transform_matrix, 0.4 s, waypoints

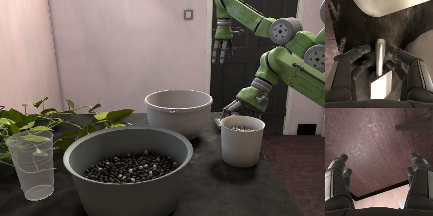R 290 -625 1081, 0 0 -100, 71 71 0, 126, tips 18 -74 147, 18 74 147, -18 74 147, -18 -74 147. L 498 -151 939, 55 1 -83, 79 -32 52, 34, tips 18 25 147, 18 -25 147, -18 -24 146, -18 25 146. Camera 966 626 1318, -27 -91 -32, -95 30 -2
right matrix: -0.709 0.705 0.002 0.290 0.705 0.709 0.003 -0.625 0.001 0.004 -1.000 1.081; gripper: 0.126; thumb: 0.018 -0.074 0.147; index: 0.018 0.074 0.147; middle: -0.018 0.074 0.147; ring: -0.018 -0.074 0.147
left matrix: 0.256 0.794 0.551 0.498 0.949 -0.316 0.014 -0.151 0.186 0.519 -0.834 0.939; gripper: 0.034; thumb: 0.018 0.025 0.147; index: 0.018 -0.025 0.147; middle: -0.018 -0.024 0.146; ring: -0.018 0.025 0.146

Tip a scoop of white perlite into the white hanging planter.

left matrix: 0.257 0.793 0.552 0.498 0.949 -0.316 0.013 -0.152 0.185 0.521 -0.834 0.939; gripper: 0.024; thumb: 0.018 0.020 0.147; index: 0.018 -0.020 0.147; middle: -0.018 -0.020 0.146; ring: -0.018 0.021 0.146
